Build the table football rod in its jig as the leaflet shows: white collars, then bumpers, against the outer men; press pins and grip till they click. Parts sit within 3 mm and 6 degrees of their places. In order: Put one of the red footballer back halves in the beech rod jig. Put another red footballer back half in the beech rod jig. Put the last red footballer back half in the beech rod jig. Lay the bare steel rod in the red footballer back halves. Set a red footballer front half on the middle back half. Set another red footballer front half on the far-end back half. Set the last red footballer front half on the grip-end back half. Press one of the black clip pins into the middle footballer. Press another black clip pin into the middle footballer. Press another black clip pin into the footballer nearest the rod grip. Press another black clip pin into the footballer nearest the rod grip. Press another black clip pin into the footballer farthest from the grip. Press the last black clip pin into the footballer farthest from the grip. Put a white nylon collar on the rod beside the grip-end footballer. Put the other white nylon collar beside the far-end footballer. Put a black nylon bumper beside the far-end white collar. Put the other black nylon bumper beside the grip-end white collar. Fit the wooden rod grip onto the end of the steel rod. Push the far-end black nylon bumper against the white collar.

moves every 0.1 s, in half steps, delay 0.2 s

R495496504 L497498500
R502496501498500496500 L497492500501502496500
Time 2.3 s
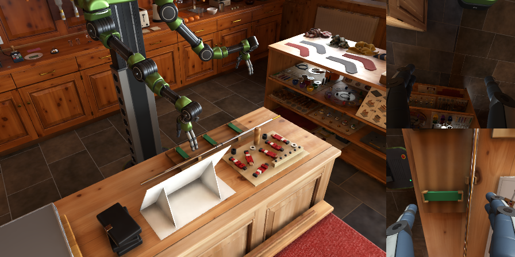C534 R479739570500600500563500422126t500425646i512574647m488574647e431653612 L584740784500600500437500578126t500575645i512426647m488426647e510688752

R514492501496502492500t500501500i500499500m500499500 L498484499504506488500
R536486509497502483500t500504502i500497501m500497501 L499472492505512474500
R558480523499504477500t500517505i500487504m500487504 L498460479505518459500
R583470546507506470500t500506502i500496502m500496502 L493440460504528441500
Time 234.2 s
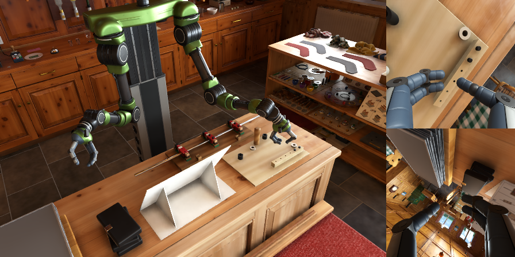C534 R376700491517555418561560552042t500470645i512529647m488529647e397722619 L610748567518598501588484456020t500519630i512482631m488482631e524706636

L534528501500500517500
L516518502
L506512502499500504500
hold
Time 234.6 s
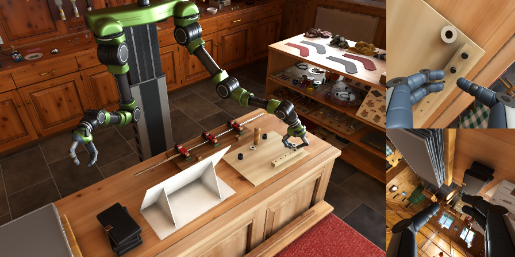C534 R376700491517555418561560552042t500470645i512529647m488529647e397722619 L622756566502600500590498457020t500519630i512482631m488482631e539693629

hold
L499500502
hold
hold
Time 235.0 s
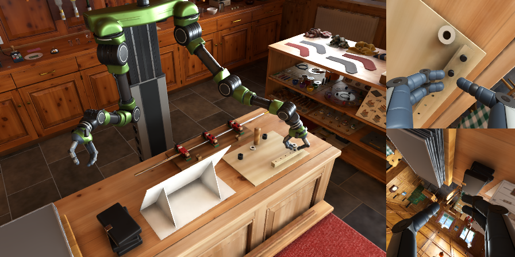C534 R376700491517555418561560552042t500470645i512529647m488529647e397722619 L623757566500600500590500457020t500519630i512482631m488482631e541690629

L499498502
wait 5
L496498502
hold
hold
L497498500
hold
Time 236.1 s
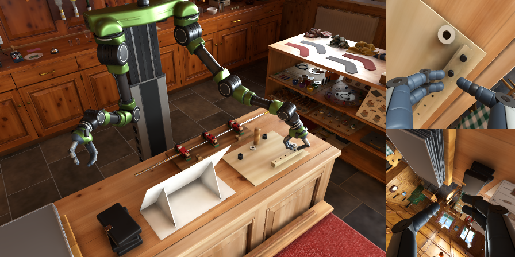C534 R376700491517555418561560552042t500470645i512529647m488529647e397722619 L623758566500600500590500457020t500519630i512482631m488482631e541690629

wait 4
L498502503
L499508504
L499512504
L500510503
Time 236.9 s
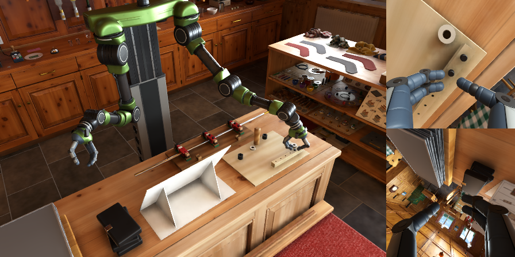C534 R376700491517555418561560552042t500470645i512529647m488529647e397722619 L623758566500600500590500457020t500519630i512482631m488482631e541690628

L499508502
Lt500496500i500505500m500504500
Lt500495500m500505500
Lt500495500i500506500m500505500
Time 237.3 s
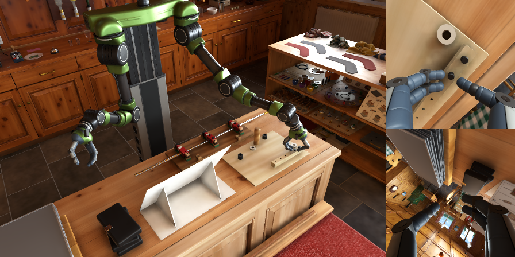C534 R376700491517555418561560552042t500470645i512529647m488529647e397722619 L623760566500600500590500457020t500519630i512482631m488482631e542690628

Lt500495500i500506500m500505500
Lt500495500i500506500m500505500
Lt500495500i500506500m500505500
Lt500500499i500501499m500505500
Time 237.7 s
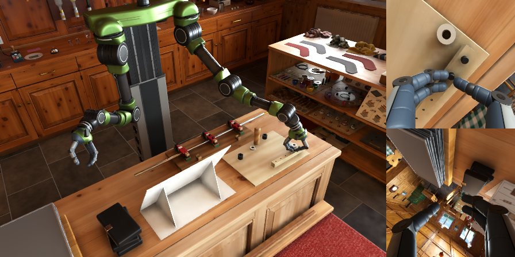C534 R376700491517555418561560552042t500470645i512529647m488529647e397722619 L623760566500600500590500457007t500512630i512489631m488488631e542690628

Lm500505500
Lt500497498i500503498m500501499
Lt500496499
hold
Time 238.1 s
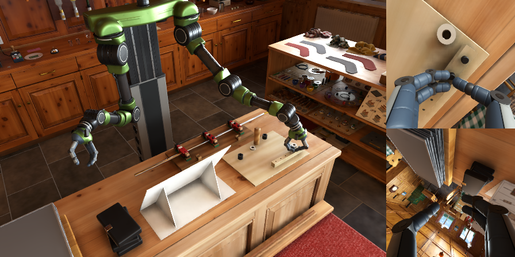C534 R376700491517555418561560552042t500470645i512529647m488529647e397722619 L623760566500600500590500457003t500512629i512490631m488494631e542690628

L498494503i500504499
L498490503i500504498
L499486502
L499484502
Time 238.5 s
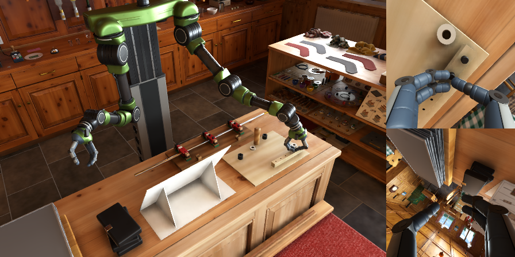C534 R376700491517555418561560552042t500470645i512529647m488529647e397722619 L623760566500600500590500457001t500510629i512490632m488493630e542690628

L499486502
L496488502
hold
hold
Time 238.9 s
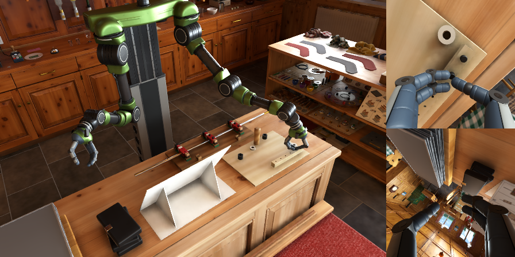C534 R376700491517555418561560552042t500470645i512529647m488529647e397722619 L623758566500600500590500457001t500510629i512491631m488493630e541690629

L499496502
hold
hold
hold
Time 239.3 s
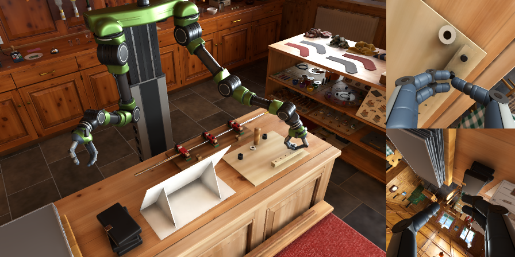C534 R376700491517555418561560552042t500470645i512529647m488529647e397722619 L623757566500600500590500457001t500510630i512491631m488493630e541691629

hold
L499490502
L499484502
L499474502
L494466501
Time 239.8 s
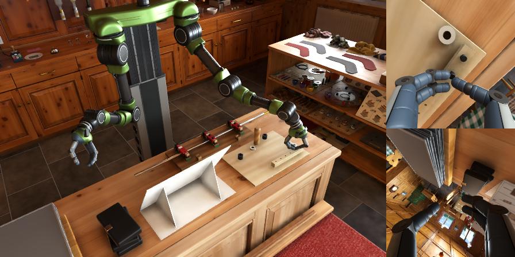C534 R376700491517555418561560552042t500470645i512529647m488529647e397722619 L623757566500600500590500457001t500510630i512491631m488493630e541691629

L476466499500498497500
L451470499496498495500
L413478500494498491500
L380482504492498491500
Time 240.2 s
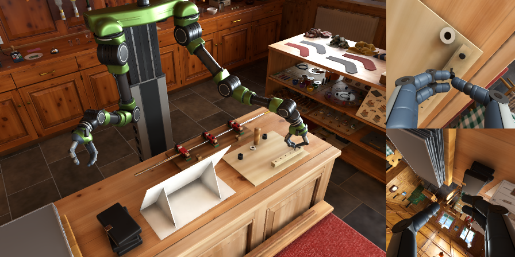C534 R376700491517555418561560552042t500470645i512529647m488529647e397722619 L623752566500600500590500457001t500510630i512491631m488493630e540692629

L352484505492498491500
L337484509
L327484509495498496500
L324484509497500500500
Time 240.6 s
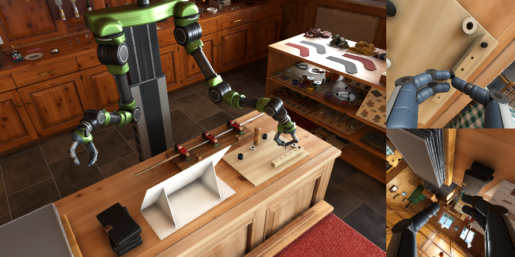C534 R376700491517555418561560552042t500470645i512529647m488529647e397722619 L606749566505600496591494458001t500510630i512491631m488493630e526705635

L324484509
L324484509499502504500
L324486509501502506500
L324486512501504506500
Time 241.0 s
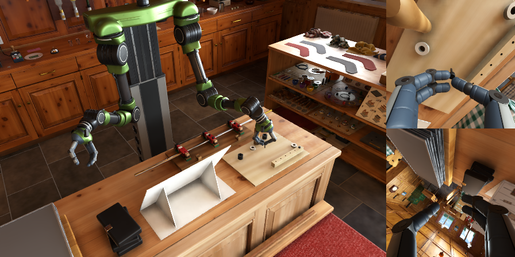C534 R376700491517555418561560552042t500470645i512529647m488529647e397722619 L579747567507600494591491459001t500510630i512491631m488493630e509715644

L324488512502506507500
L324490512502506507500
L324490509505508506500
L324490509505510506500
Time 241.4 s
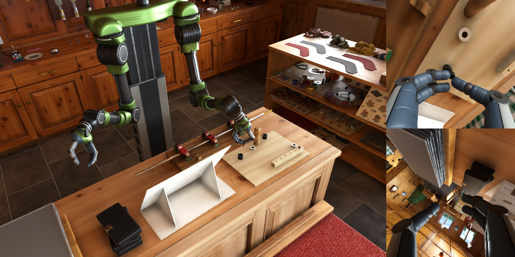C534 R376700491517555418561560552042t500470645i512529647m488529647e397722619 L551745568505600494590493457001t500510630i512491631m488493630e497720652

L323490511505510506500
L324492512504512505500
L324492512505512504500
L326492513505512504500
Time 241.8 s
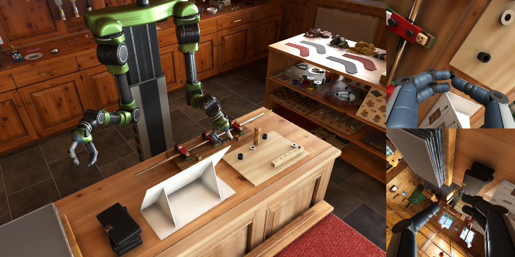C534 R376700491517555418561560552042t500470645i512529647m488529647e397722619 L523743569502600496588496453001t500510630i512491631m488493630e490721658

L332492512505512504500
L342492512505512504500
L362494512505510504500
L383498510504508501500
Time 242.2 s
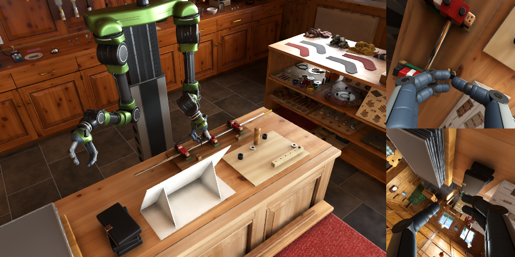C534 R376700491517555418561560552042t500470645i512529647m488529647e397722619 L495742571501600498585498447001t500510630i512491631m488493630e486722660

L417502508
L445506507502504501500
L469508505
L482506504
